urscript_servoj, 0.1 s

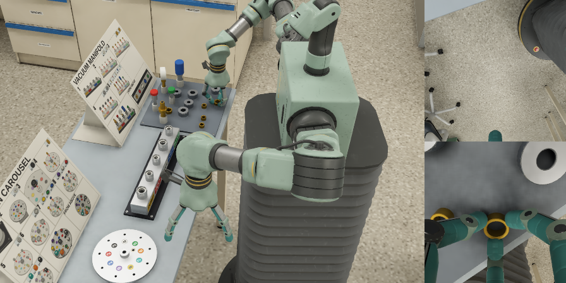R joints 55 89 -91 119 -128 70 12, 278 -472 874, 0 0 -100, -100 -6 0, 22, tips 0 -18 146, 17 10 146, -17 10 146. L joints -10 126 11 129 -84 80 -72, 326 358 1162, 0 0 -100, 0 -100 0, 142, tips 0 82 147, 71 -41 147, -71 -41 147. Torso joints 456. Base. Camera 298 1178 2190, 0 -73 -68, -100 -1 1
servoj([0.9685, 1.5616, -1.5903, 2.0718, -2.2420, 1.2177, 0.2113]) # right
rq_move(215) # right
set_thumb([0.000, -0.018, 0.146]) # right
set_index([0.017, 0.010, 0.146]) # right
set_middle([-0.017, 0.010, 0.146]) # right
servoj([-0.1676, 2.1997, 0.1870, 2.2599, -1.4736, 1.3922, -1.2603]) # left
rq_move(0) # left
set_thumb([0.000, 0.082, 0.147]) # left
set_index([0.071, -0.041, 0.147]) # left
set_middle([-0.071, -0.041, 0.147]) # left
set_torso([0.456])
set_base([0.000, 0.000, 0.0000])

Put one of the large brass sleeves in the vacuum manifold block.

servoj([0.9874, 1.5808, -1.5684, 2.0950, -2.2314, 1.2615, 0.1743]) # right
rq_move(242) # right
set_thumb([0.000, -0.014, 0.144]) # right
set_index([0.012, 0.007, 0.144]) # right
set_middle([-0.013, 0.007, 0.145]) # right
set_base([0.000, 0.000, 0.0002])
